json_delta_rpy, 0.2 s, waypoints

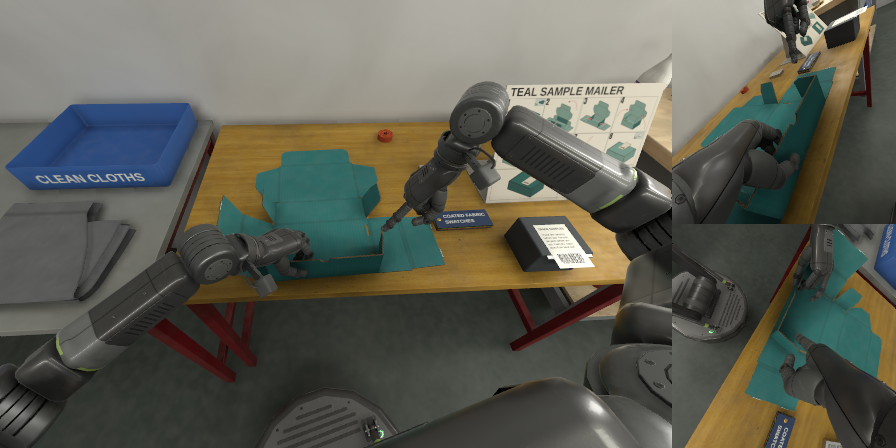R 376 -330 145, -17 -44 -88, 32 82 -47, 0, tips 31 81 91, 27 145 95, 5 40 64, -9 37 59, -21 37 55. L 408 -45 39, -4 -20 -98, -55 82 -14, 0, tips 32 -47 119, 25 -57 121, 5 -41 110, -12 -105 122, -28 -103 103. Base. Head -17 48. Camera 96 -24 573, 59 -20 -78, -30 -95 2

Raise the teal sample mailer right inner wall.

{"right": {"position": {"x": -11.9, "y": -49.6, "z": -7.8}, "rotation": {"roll": 4.3, "pitch": -1.6, "yaw": -4.1}, "thumb": {"thumb_x": -0.1, "thumb_y": 0.0, "thumb_z": 0.1}, "index": {"index_x": 0.3, "index_y": 1.1, "index_z": -1.5}, "middle": {"middle_x": 0.0, "middle_y": 0.0, "middle_z": 0.6}, "ring": {"ring_x": -0.1, "ring_y": 0.1, "ring_z": 0.0}, "little": {"little_x": 0.3, "little_y": 0.0, "little_z": -0.1}}, "left": {"position": {"x": -2.7, "y": -0.9, "z": -3.9}, "rotation": {"roll": 0.5, "pitch": 0.0, "yaw": -0.5}, "thumb": {"thumb_x": -9.9, "thumb_y": -23.2, "thumb_z": -14.2}, "index": {"index_x": -3.2, "index_y": 13.4, "index_z": -5.8}, "middle": {"middle_x": 0.0, "middle_y": 0.3, "middle_z": -0.2}, "ring": {"ring_x": 0.1, "ring_y": 0.0, "ring_z": 0.0}, "little": {"little_x": -0.1, "little_y": -0.4, "little_z": -0.2}}, "base": {"forward": 0.0, "left": -0.1, "turn_left": 0.0}, "head": {"pan": 0.1, "tilt": 0.0}}
